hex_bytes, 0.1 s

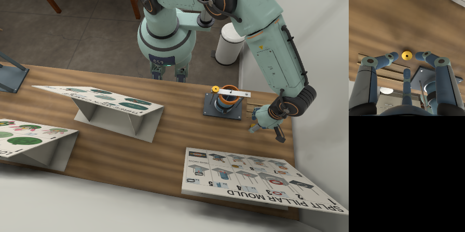R 324 683 197, 0 100 0, -94 0 33, 43, tips 0 -30 147, 26 15 147, -25 15 146. Base. Camera 731, -5 94 34, 100 6 0

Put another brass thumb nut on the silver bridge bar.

7FB7FC865800800800B27800800800800800800800800800800800800
